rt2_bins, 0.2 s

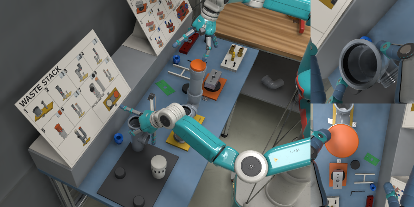R 548 -20 370, 25 23 -94, 62 -78 -2, 112, tips 0 -63 123, 96 0 108, 0 62 123, -96 0 108. L 721 210 157, 66 -24 -72, -34 -94 0, 51, tips 0 36 124, 92 0 112, 0 -29 124, -96 0 108. Base. Camera 492 937 1149, 14 -64 -75, -98 -21 0

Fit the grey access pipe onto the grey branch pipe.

0 128 128 128 128 128 128 27 128 128 128 128 128 128 128 128 128 128 128 128 128 128 128 128 128 128 188 128 109 116 124 128 132 128 150 106 130 128 130 128 128 128
